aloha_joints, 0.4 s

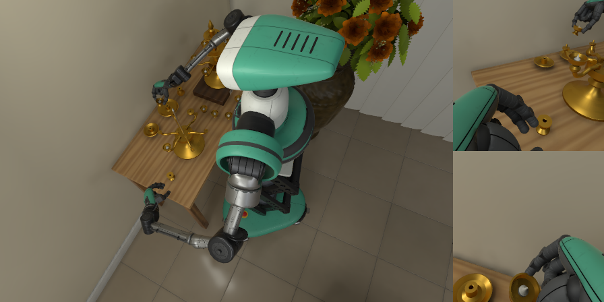R joints 69 53 -100 89 20 -26 107, 581 -207 887, 22 41 -89, 96 -27 11, 24, tips 15 19 124, 15 72 125, 6 44 65, -10 41 58, -22 41 53. L joints 3 47 -14 85 104 -59 -30, 404 241 859, -27 -60 -75, -89 46 -5, 24, tips 14 -27 124, 24 -66 125, 7 -66 125, -10 -40 66, -22 -40 60. Torso joints 358. Base. Camera -61 537 2022, 18 -41 -89, -97 -23 -9
[0.056, 0.822, -0.249, 1.491, 1.811, -1.036, -0.523, 0.25, 0.014, -0.027, 0.124, 0.024, -0.066, 0.125, 0.007, -0.066, 0.125, -0.010, -0.040, 0.066, -0.022, -0.040, 0.060, 1.203, 0.926, -1.741, 1.554, 0.352, -0.462, 1.874, 0.25, 0.015, 0.019, 0.124, 0.015, 0.072, 0.125, 0.006, 0.044, 0.065, -0.010, 0.041, 0.058, -0.022, 0.041, 0.053, 0.358, 0.000, 0.000, 0.000]

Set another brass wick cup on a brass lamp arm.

[0.055, 0.820, -0.250, 1.489, 1.811, -1.036, -0.526, 0.25, 0.014, -0.027, 0.124, 0.024, -0.067, 0.125, 0.007, -0.066, 0.125, -0.010, -0.040, 0.066, -0.022, -0.040, 0.060, 1.575, 0.731, -2.106, 1.566, 0.779, -0.352, 1.486, 0.09, 0.015, 0.027, 0.123, 0.015, 0.065, 0.124, 0.006, 0.044, 0.064, -0.010, 0.041, 0.057, -0.021, 0.041, 0.053, 0.359, 0.000, 0.000, 0.000]
